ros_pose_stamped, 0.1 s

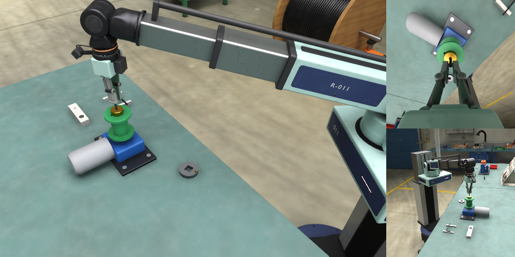R 788 -129 210, 0 0 -100, -38 -92 0, 9. Base. Camera 602 641 755, -3 -75 -66, -100 5 0
pose: {position: {x: 0.7883, y: -0.1290, z: 0.2103}, orientation: {x: 0.981, y: -0.195, z: -0.002, w: 0.000}}
gripper: {position: 0.0088}
base: {forward: 0.0000, left: 0.0000, turn_left: 0.000}

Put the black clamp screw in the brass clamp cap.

pose: {position: {x: 0.7883, y: -0.1290, z: 0.2053}, orientation: {x: 0.981, y: -0.195, z: -0.001, w: 0.000}}
gripper: {position: 0.0005}
base: {forward: -0.0001, left: 0.0002, turn_left: 0.000}
